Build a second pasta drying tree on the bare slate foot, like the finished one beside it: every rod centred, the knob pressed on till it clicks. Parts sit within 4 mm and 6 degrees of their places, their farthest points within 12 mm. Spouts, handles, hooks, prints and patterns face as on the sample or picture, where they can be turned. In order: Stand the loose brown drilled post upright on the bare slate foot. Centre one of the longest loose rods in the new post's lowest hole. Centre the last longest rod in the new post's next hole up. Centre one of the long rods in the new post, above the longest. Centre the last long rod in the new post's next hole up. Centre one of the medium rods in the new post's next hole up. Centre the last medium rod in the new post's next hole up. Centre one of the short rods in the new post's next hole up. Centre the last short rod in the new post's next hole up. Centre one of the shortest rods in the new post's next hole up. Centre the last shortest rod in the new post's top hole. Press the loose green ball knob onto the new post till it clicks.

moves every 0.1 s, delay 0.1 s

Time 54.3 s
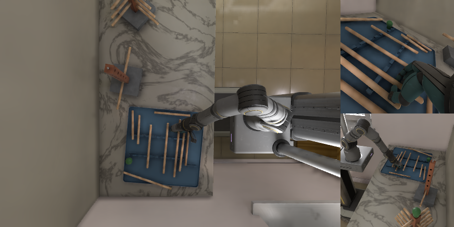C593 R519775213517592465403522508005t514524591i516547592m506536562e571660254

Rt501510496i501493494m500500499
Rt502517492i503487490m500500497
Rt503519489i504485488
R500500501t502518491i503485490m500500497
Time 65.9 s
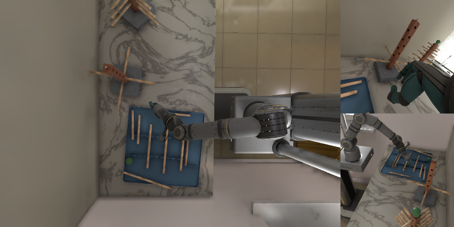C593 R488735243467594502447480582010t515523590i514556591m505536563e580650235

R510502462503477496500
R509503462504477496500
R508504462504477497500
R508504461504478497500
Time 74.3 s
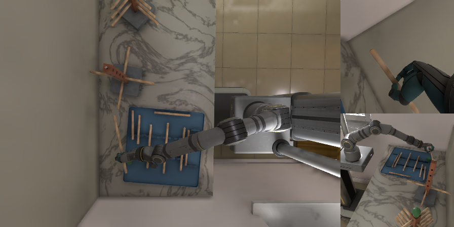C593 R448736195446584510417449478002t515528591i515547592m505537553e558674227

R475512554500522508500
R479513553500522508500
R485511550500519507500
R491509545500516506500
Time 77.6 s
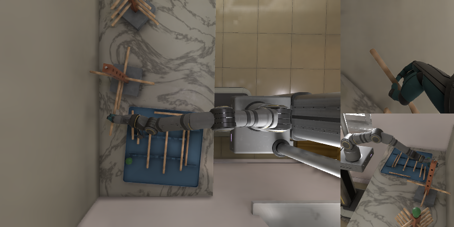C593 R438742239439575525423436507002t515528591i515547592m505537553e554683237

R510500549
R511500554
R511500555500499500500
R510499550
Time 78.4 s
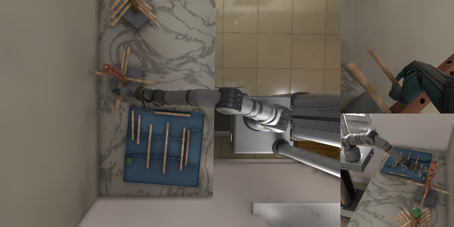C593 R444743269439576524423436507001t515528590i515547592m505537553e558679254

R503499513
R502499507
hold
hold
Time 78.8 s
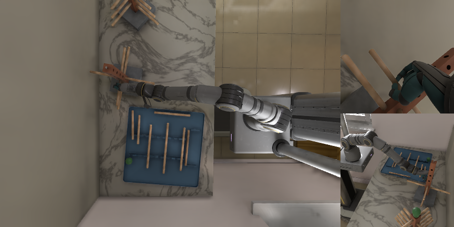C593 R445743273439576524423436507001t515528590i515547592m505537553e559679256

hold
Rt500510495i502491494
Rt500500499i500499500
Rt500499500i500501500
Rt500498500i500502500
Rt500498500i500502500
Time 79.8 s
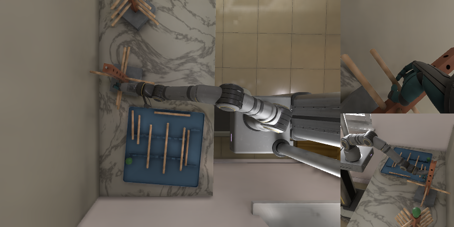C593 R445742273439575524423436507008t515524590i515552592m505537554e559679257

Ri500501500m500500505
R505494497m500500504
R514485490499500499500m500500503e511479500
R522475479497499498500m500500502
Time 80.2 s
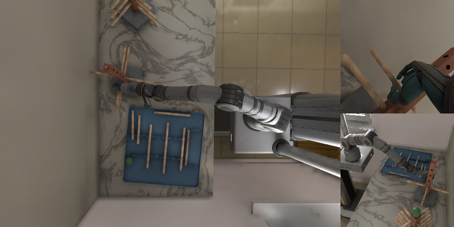C593 R446742273439576524423436507011t515523590i515556592m505537560e559678256

R526470467493497495500
R526474456490496492500
R526483449489495490500
R528495446489495489500
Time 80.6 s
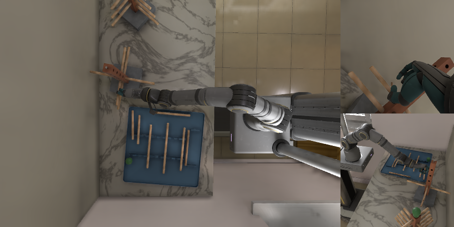C593 R454733263442580518420440509011t515523590i515556592m505537562e566666254

R532505447489495489500
R537513451488496489500
R541518456488496489500
R544521460488496489500
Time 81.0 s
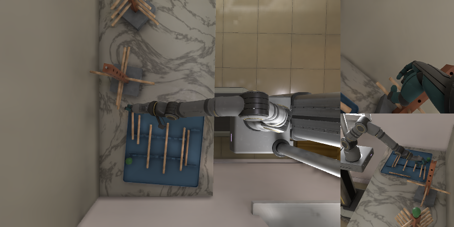C593 R465734244452588503413452511011t515523590i515556592m505537562e572657248

R546524464489495489500
R547527467489495489500
R547530469489495489500
R546532473490496489500
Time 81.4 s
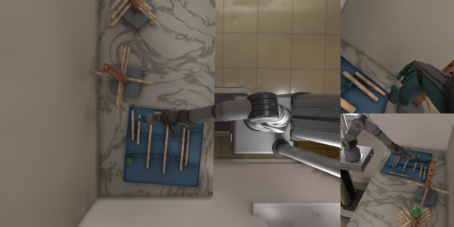C593 R481742230464592489407465512011t515523590i515556592m505537562e576653248

R545534475490495488500
R541535479491496489500
R534534484492496490500
R525529489493497492500
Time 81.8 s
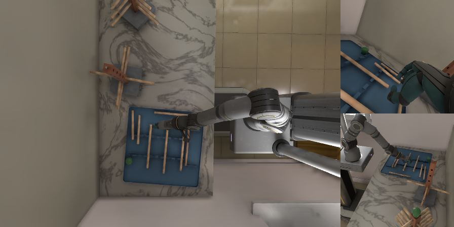C593 R497754220477594476403479511011t515523590i515556592m505537562e577654251

R516525493495497494500e489515517
R509520497496498496500
R504515499497499497500
R501509500
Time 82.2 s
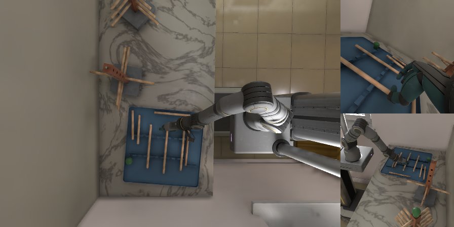C593 R504763217485594469401487509011t515523590i515556592m505537562e573659256

hold
hold
hold
R499510500
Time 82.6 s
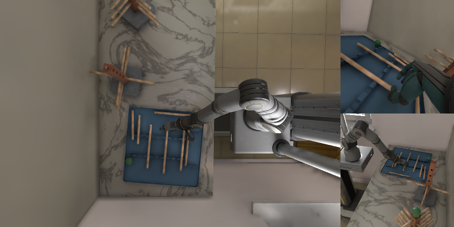C593 R504766217487594467401489509011t515523590i515556592m505537562e572660258

R497519499
R497525499500500499500
R497522500
R498514501
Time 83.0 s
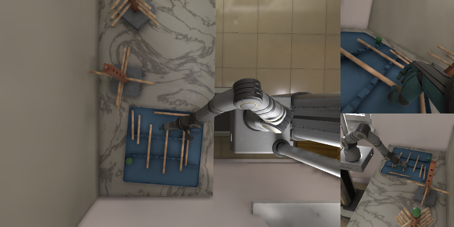C593 R504772216487594467401489509011t515523590i515556592m505537562e569664259

R499507501
hold
hold
hold
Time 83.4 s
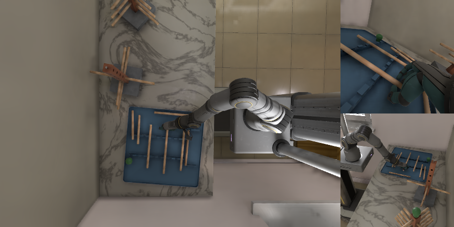C593 R503774216487594467401490509011t515523590i515556592m505537562e566668259

hold
Rt500503500i500497500
Rt500505500i500495500
hold
Ri501495500
Ri501495500
Rt500501500i501495500
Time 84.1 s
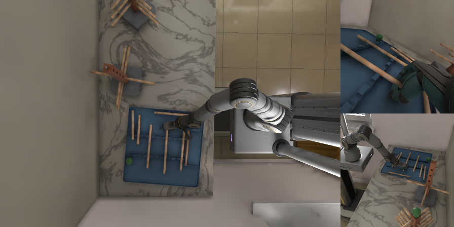C593 R503774216487594467401490509004t515527591i515551592m505537562e566668259

Rt500501498i500497498
Rt501509495i501491494m500500498
Rt502516490i503486489m500500497
Rt502516491i503486490
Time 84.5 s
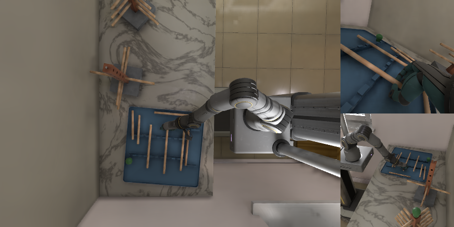C593 R503774216487594467401490509002t515528590i515548591m505537561e566668259

Rt502518490i503485490m500500497
Ri503485491
R500498500t502517491m500500497
R500488500i503484490
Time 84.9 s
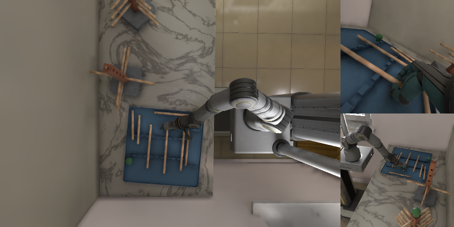C593 R503774216487594468401490509000t515529589i516547591m505537558e566668259

R500477500500501500500
R495467503500507501500m500500498
R490463506500513501500
R483462510500519501500
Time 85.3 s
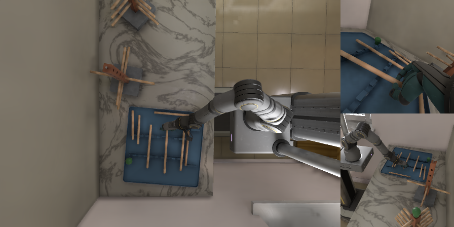C593 R503768217486594468401489511000t514529590i516547591m505537556e570662257

R478463513501521501500m500501498
R475464516501523501500
R475465518501523501500
R476465521500524501500
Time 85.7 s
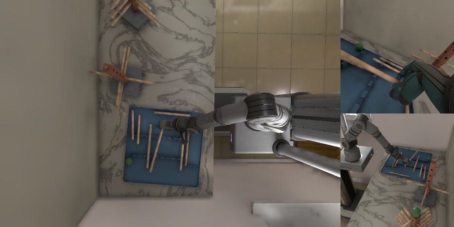C593 R496756221478594473407488534000t514529590i516547591m505538553e575653246

R477466523500524501500
R480467526500524501500e508494486
R485469529501524501500
R492471534501524500500
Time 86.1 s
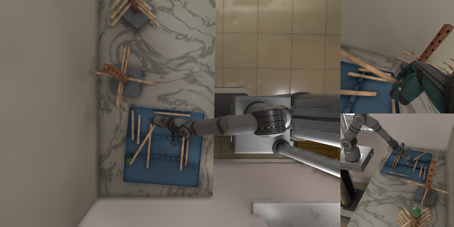C593 R488744229470593481420487558001t514529590i516547591m505538553e579650237

R499474536501524500500
R507478538500524500500
R514482538501523500500
R522487538501523500500
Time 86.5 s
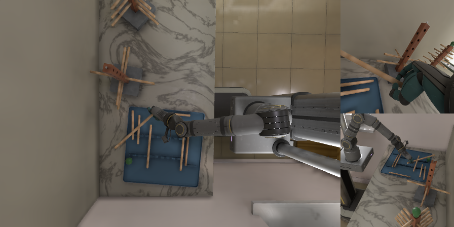C593 R486734241466593491440486579001t514529590i516547591m505538553e582648237

R527491535501523500500
R532495533501524500500
R534498530501524500500
R536502528501524500500
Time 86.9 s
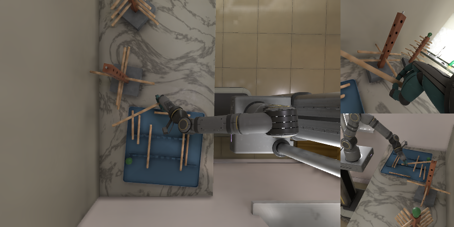C593 R495731254464593501464485592001t514529590i516547591m505538553e587646237

R537504526501523500500
R538506525501523499500
R537507524501523499500
R532508522501521499500
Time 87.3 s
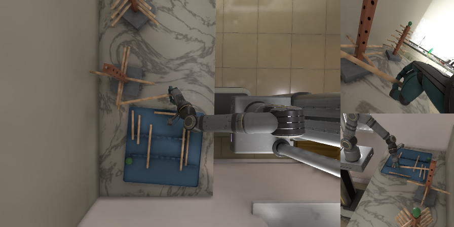C593 R508732263466593512491484598001t514529590i516547591m505538553e590644237

R525508519501518499500
R513508515501513499500
R501506512501510500500
R493504508
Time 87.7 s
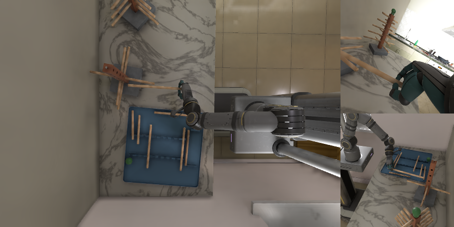C593 R518734270471593520513483598001t514529590i516547591m505538553e589644238

R491502505t504517490
R493500503500501500500
hold
hold
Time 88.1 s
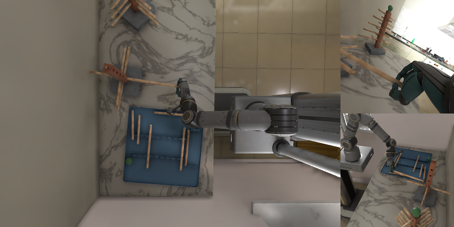C593 R515736272472593522518482597001t515529590i516547591m505538553e586646238

hold
R498500500500500502500
R496501499501500505500
R495501499501500506500
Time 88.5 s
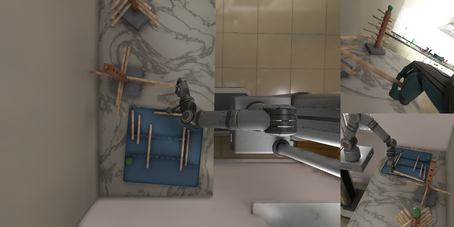C593 R515735272471593522518482597001t515529590i516547591m505538553e586646238

R495501500501500507500
R496501500
R497501501
hold
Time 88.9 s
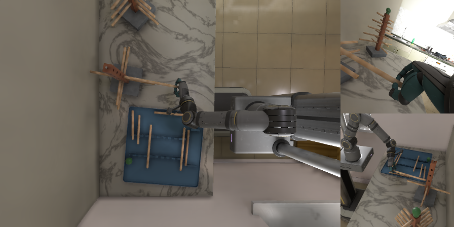C593 R513736272465591523520483597001t515529590i516547591m505538553e585646238

hold
hold
R500499500500500499500
R500499500500500498500
R499499501
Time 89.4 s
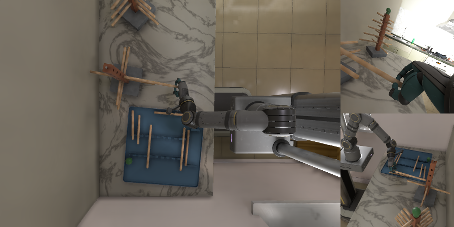C593 R513736272465591523519483597001t515529590i516547591m505538553e585647238

R498500502
R497500502
R496500501
R495500501
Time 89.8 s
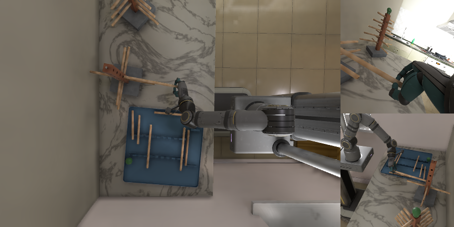C593 R512736273466591523519482597001t515529590i516547591m505538553e584647238

R495500501
R494500501
R495500502
R496500501
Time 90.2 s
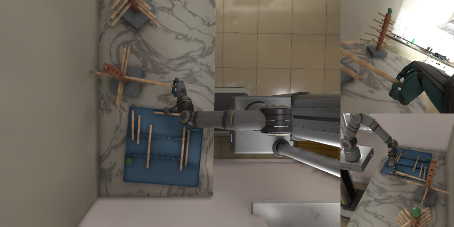C593 R511736273466591524519482596001t515529590i516547591m505538553e583647238

hold
hold
hold
R487500503
R473501505
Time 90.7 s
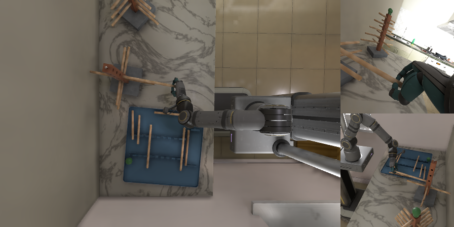C593 R510736273466591524519482597001t515529590i516547591m505538553e583648238

R458502508
R449502510
R444502511500500501500
R444503510
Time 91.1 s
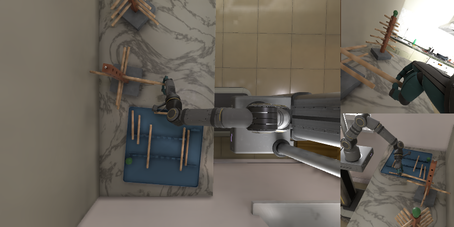C593 R496736276466591524520482596001t515529589i516547591m505538553e575653239

R448503509
R455502508
R464501507
R472501505
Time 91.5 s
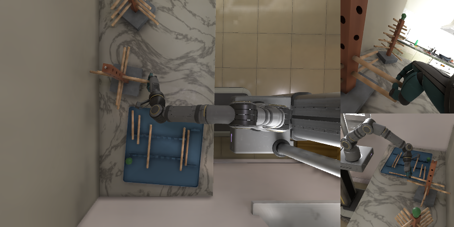C593 R480737279466591524520482596001t515529589i516547591m505538553e564664241

R480501504
R486501503500500501500
hold
hold
